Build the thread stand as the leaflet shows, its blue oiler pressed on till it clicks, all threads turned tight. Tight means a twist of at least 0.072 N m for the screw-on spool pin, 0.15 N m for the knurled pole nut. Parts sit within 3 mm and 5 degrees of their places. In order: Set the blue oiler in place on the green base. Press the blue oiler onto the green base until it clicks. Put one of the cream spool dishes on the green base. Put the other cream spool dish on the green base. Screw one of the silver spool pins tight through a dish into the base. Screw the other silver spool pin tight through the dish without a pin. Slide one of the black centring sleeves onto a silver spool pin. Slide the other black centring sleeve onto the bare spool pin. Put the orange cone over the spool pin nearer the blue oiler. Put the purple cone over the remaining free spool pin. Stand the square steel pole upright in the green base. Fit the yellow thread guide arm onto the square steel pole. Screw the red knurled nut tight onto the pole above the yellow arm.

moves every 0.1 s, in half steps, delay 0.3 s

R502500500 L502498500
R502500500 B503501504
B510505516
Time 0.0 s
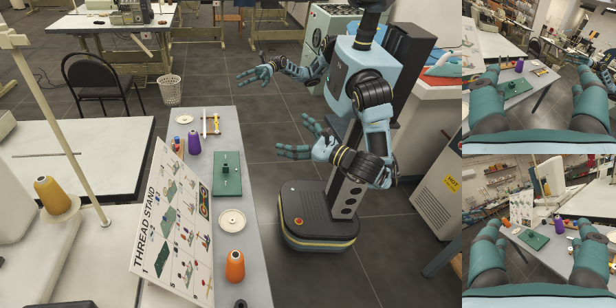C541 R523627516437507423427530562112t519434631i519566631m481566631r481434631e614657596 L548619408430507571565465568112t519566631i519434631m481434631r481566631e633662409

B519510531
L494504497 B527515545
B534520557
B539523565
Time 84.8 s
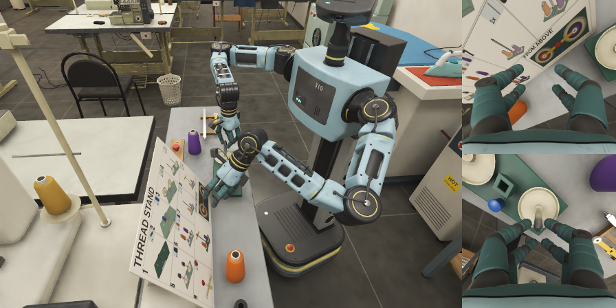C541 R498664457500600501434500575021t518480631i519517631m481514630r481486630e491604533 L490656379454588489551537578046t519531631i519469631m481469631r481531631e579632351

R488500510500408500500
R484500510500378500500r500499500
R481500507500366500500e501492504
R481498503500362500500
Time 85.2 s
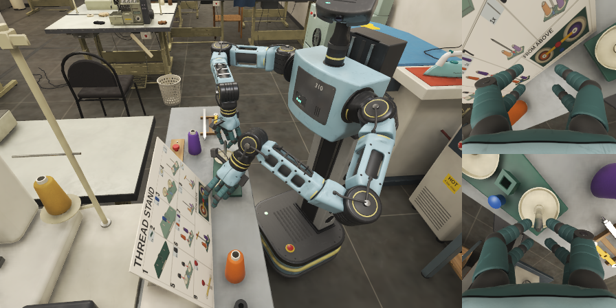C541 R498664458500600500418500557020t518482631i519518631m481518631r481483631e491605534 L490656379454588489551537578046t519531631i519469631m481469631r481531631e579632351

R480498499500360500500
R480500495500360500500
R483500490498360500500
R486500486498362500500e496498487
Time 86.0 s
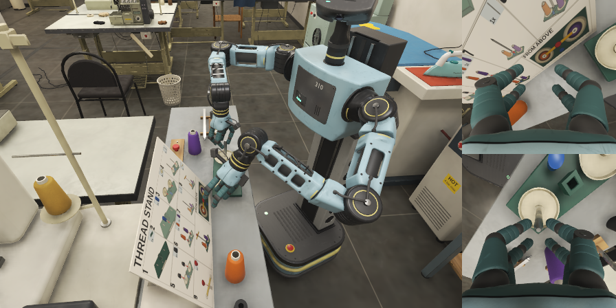C541 R491665456500600500451500413020t518482631i519518631m481518631r481482631e491603533 L490656379454588489551537578046t519531631i519469631m481469631r481531631e580631351

R507498479500362500500
R511498481500362500500
R514500484498362500500
R518500486498362500500e496494485
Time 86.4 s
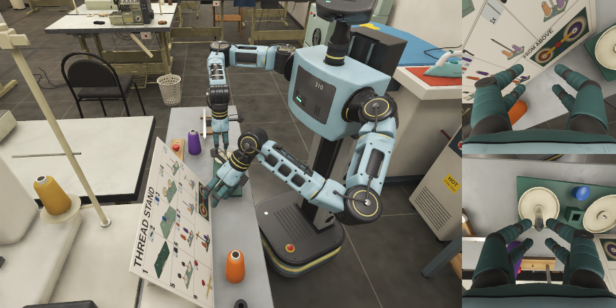C541 R491664452500600500543500410020t518482631i519518631m481518631r481482631e490603529 L490656379454588489551537578046t519531631i519469631m481469631r481531631e580631351

R522500491500362500500
R523498495500360502500
R524498499500360500500
R524498503498362500500
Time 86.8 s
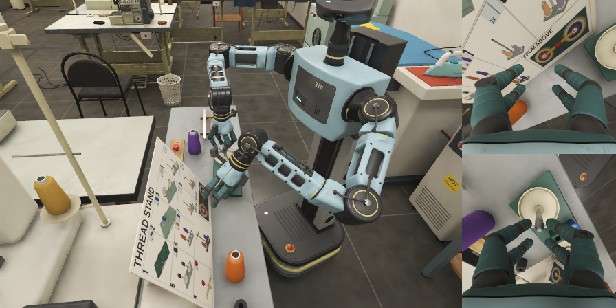C541 R493665450500600500592500462020t518482631i519518631m481518631r481482631e490602526 L490656379454588489551537578046t519531631i519469631m481469631r481531631e580631351

R523500507498362500500e499496504
R518500513500362500500
R518498517500362500500t500504500i500495500m500495500r500505500
R513498520500362500500
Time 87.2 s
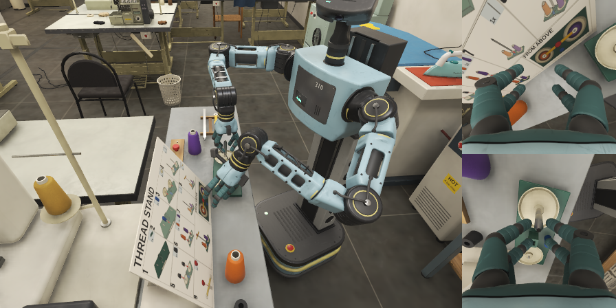C541 R497665450500600500590500544020t518482631i519518631m481518631r481482631e490603526 L490656379454588489551537578046t519531631i519469631m481469631r481531631e580631351

R511498520498368500500t500504500i500495500m500494500r500505500
R506500515500408500500t500504500i500495500m500494500r500505500
R503500508500452500500t500504500i500495500m500495500r500505500e499496504
R502500502t500499500i500499500m500494500r500505500e502494500
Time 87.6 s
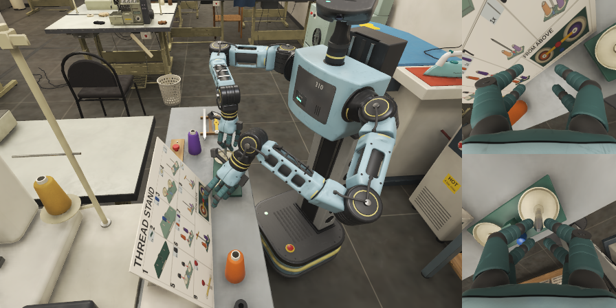C541 R500664453500600500528500596013t518485631i519514631m481514631r481486631e490603528 L490656379454588489551537578046t519531631i519469631m481469631r481531631e580631351

Rm500494500r500505500
Ri500500499r500505500
Rt500504499i500493498m500496498r500504498
Rt500509497i500486494m500490494r500511494
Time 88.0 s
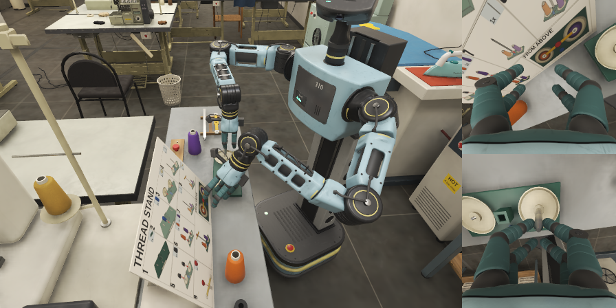C541 R500665454500600500507500600012t518485631i519513632m481507631r481492631e490602529 L490656379454588489551537578046t519531631i519469631m481469631r481531631e580631351

Rt500513495i500480491m500483490r500517490
Rt500513495i500479490m500483490r500517490
R502498500500508500500
R499498494500548500500r500516491
R498498486500592500500
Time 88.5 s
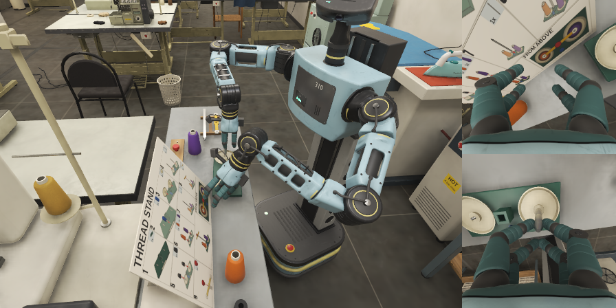C541 R500665454500600500507500600008t518488630i519511631m481505630r481494630e490602529 L490656379454588489551537578046t519531631i519469631m481469631r481531631e580631351

R492498483500622500500
R488500482500634502500e497502481
R484500486502638502500e496496485
R483498490502640500500e498496488
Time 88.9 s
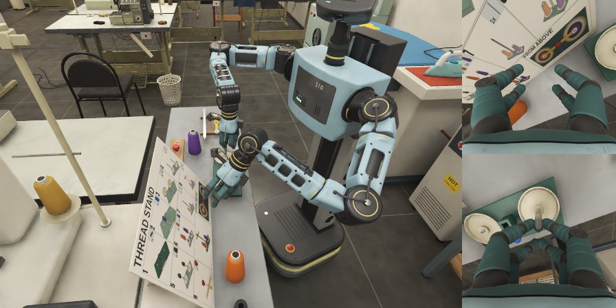C541 R499665452501600500549500587007t518488630i519511631m481505630r481494630e490603527 L490656379454588489551537578046t519531631i519469631m481469631r481531631e580631351

R481498493500640500500e499500494
R478498497500638500500e500502500
R479498503500638500500e499500504
R479500507500638500500
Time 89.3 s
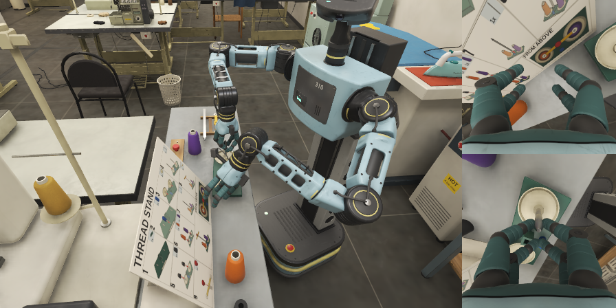C541 R496665449500600500598500521007t518488630i519511631m481505630r481494630e489602525 L490656379454588489551537578046t519531631i519469631m481469631r481531631e580631351

R480500511500638500500
R484498516502638500500
R487498520502638500500
R491500521502638500500e503500519
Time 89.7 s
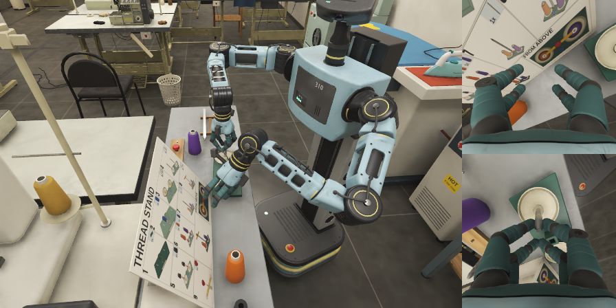C541 R492665450501600500581499441007t518488630i519512631m481505630r481494630e490603527 L490656379454588489551537578046t519531631i519469631m481469631r481531631e580631351

R495500523500640500500e505496523
R501498524500640500500
R505498523502638500500
R509500522502638500500
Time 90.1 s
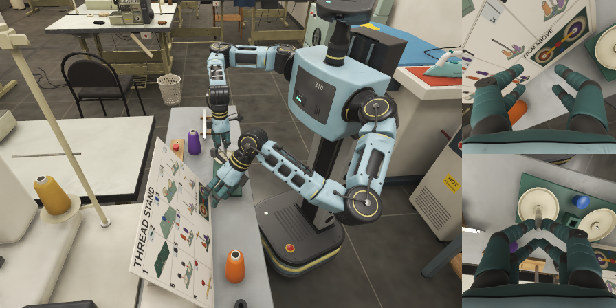C541 R490665454500600500499500400007t518488630i519511631m481505630r481494630e490603530 L490656379454588489551537578046t519531631i519469631m481469631r481531631e580631351

R513500520502638500500
R518498517500638500500e504502513
R520500513500638500500e503496508
R523500509500640500500
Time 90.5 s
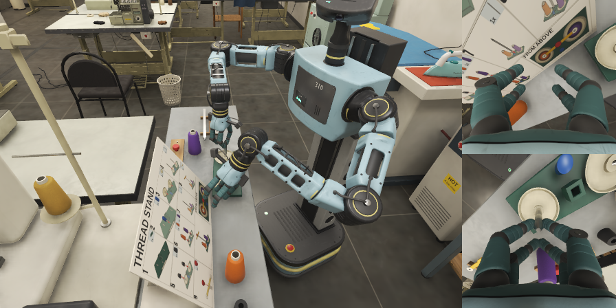C541 R492665457500600500425500434007t518488631i519511631m481505630r481494630e491604533 L490656379454588489551537578046t519531631i519469631m481469631r481531631e580631351

R523500505500640500500
R522500499500640500500
R521500495500638498500e497506490
R520498491500630498500e496502485
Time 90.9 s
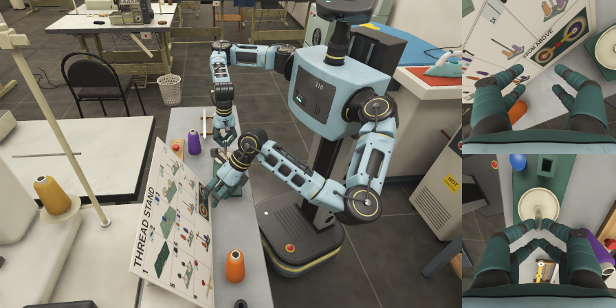C541 R496665459500600500401500513007t518488631i519511631m481505630r481494630e492604535 L490656379454588489551537578046t519531631i519469631m481469631r481531631e580631351

R513498494500592500500e497498492
R507500497500548500500
hold
hold
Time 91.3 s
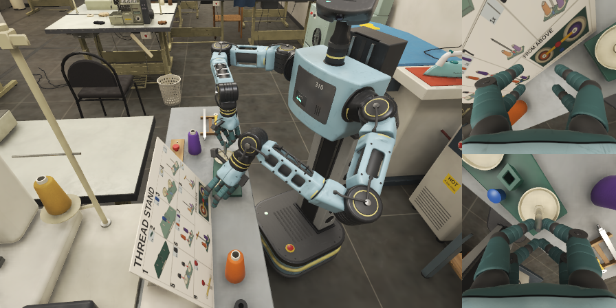C541 R498665457500600500429500570007t518488631i519511631m481505630r481494630e491605533 L490656379454588489551537578046t519531631i519469631m481469631r481531631e580631351

hold
Rt500509496i500485493m500487493r500512494
Rt500503499i500495498m500496498r500504498
R502498502t500499500i500501500m500501500r500499500
Rt500497500i500503500m500503500r500497500
Rt500495500i500505500m500505500r500495500
Rt500494500i500506500m500510500r500491500
R502500500t500496500
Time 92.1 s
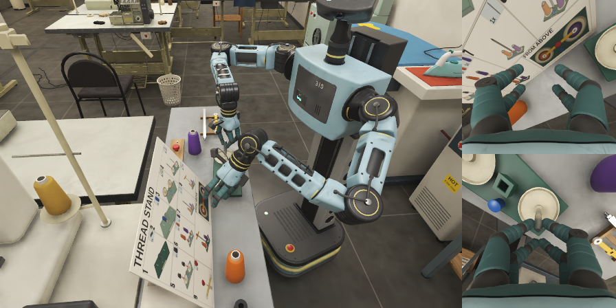C541 R498665457500600500434500575010t518486631i519512631m481507631r481493630e491604533 L490656379454588489551537578046t519531631i519469631m481469631r481531631e580631351

Rt501500500m500507501r500493501
R502500500500492500500i500501500
R495498505500454500500m500502500
R489498508500410500500t500501500
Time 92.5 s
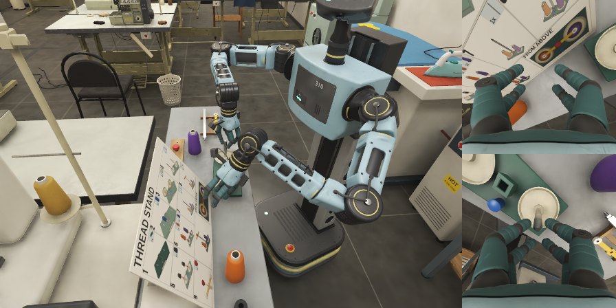C541 R499665457500600500434500575022t518480631i519518631m481516631r481484630e491605533 L490656379454588489551537578046t519531631i519469631m481469631r481531631e580631351

R484500510500378500500m500501500
R481500507500366500500
R479500503500362500500e499494504
R480498499498360500500e499490496
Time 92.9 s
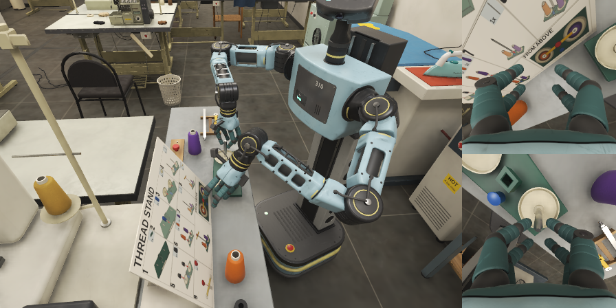C541 R497665458500600500413500549020t519482631i519518631m481517631r481482631e492605534 L490656379454588489551537578046t519531631i519469631m481469631r481531631e580631351

R480498495498360500500e499492496
R483498491500360502500e497498492
R486498486500362502500e495498481
R490500482500362502500e494498483
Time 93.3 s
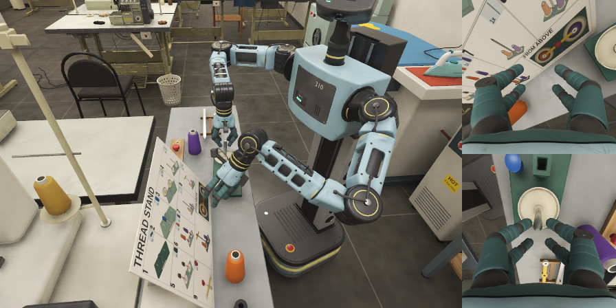C541 R493665458501600500405501468020t519482631i519518631m481518631r481482631e492604535 L490656379454588489551537578046t519531631i519469631m481469631r481531631e580632351

R493500481500362500500e495500481
R497498479500360500500e494498475
R501498480500360500500e495500479
R507500479498360500500e495498479
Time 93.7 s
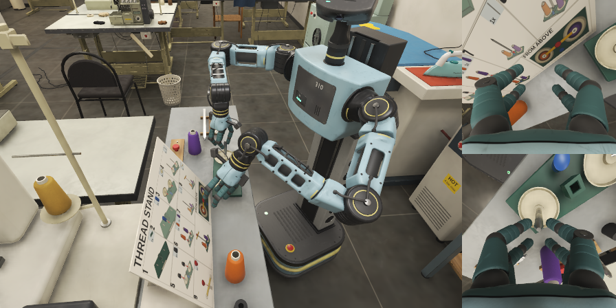C541 R491665456500600500461500408020t519482631i519518631m481518631r481482631e491603532 L490656379454588489551537578046t519531631i519469631m481469631r481531631e580631351

R511498481498362500500e495496477
R515500482500362500500
R518500486500362502500
R522500491500362500500
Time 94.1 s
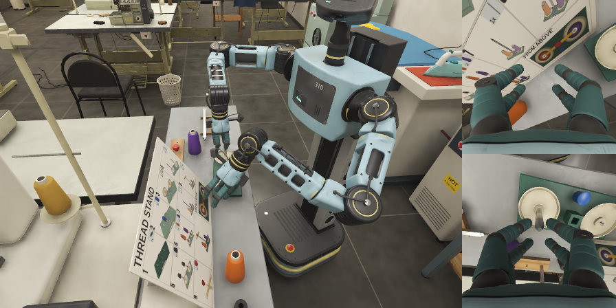C541 R491665452500600500543500410020t519482631i519518631m481518631r481482631e490603528 L490656379454588489551537578046t519531631i519469631m481469631r481531631e580631351

R525498495498362500500e497496492
R524498499498362500500
R524498503498360500500
R523500507500360500500
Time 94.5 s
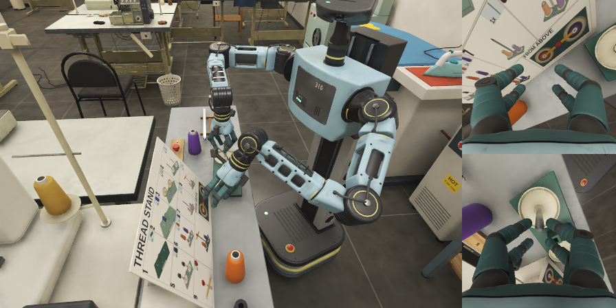C541 R494665450500600500596500472020t519482631i519518631m481518631r481482631e489603525 L490656379454588489551537578046t519531631i519469631m481469631r481531631e580631351

R518500513500362500500e499498506
R518500517500362500500t500505500i500494500m500495500r500505500e503494510
R513498520500362500500e502496516
R511498520498368500500i500494500m500495500r500505500e504498517
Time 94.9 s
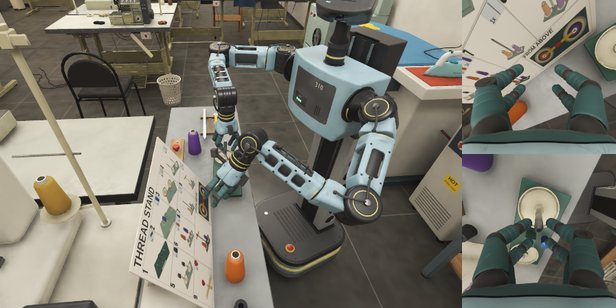C541 R498665450500600500585500553020t519482631i519518631m481518631r481482631e490603526 L490656379454588489551537578046t519531631i519469631m481469631r481531631e580631351

R506498515498408500500t499500500i500494500m500495500r500505500
Rt500499500i500494500m500495500r500505500
R502500502500486502500i500499499m500495500r500505500
Rm500495500r500505500
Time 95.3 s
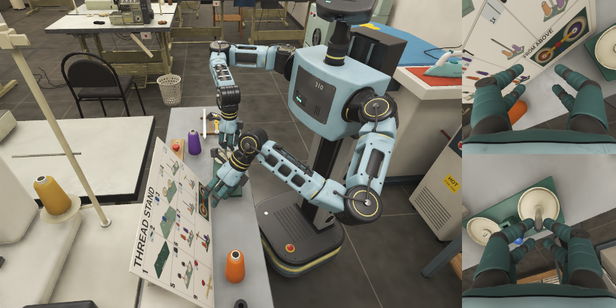C541 R500665453500600500514500599011t519486631i519513632m481513631r481488631e490602529 L490656379454588489551537578046t519531631i519469631m481469631r481531631e580631351

Rm500495500r500505500
R502500500500500500500t500507498i500487496m500491496r500509496
Rt500517492i500471485m500477485r500523485
Rt500526485i500460472m500466472r500535472
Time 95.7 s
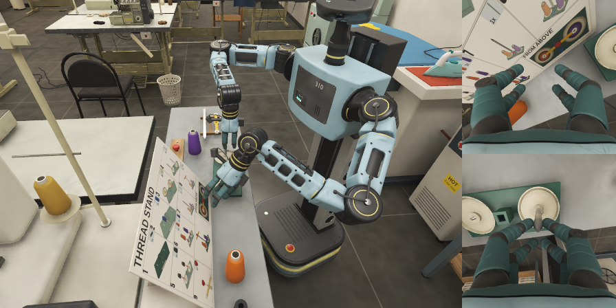C541 R500665454500600500508500600012t519485631i519513631m481507631r481493631e490602529 L490656379454588489551537578046t519531631i519469631m481469631r481531631e580631351

Rt500526484i500460469m500465470r500535470
R500498498500508500500i500460469m500465471r500535471
R499498494500546500500m500465472
R496498485500590500500
